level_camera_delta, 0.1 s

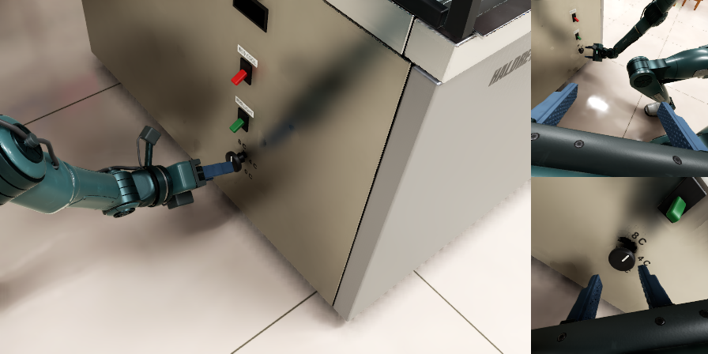R -32 840 706, 72 38 58, 62 -73 -29, 51. L -647 445 802, 75 50 -43, -52 5 -85, 110. Camera 1036, 5 77 64, 100 -7 0

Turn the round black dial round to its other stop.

R513497515480490482500 L500500500
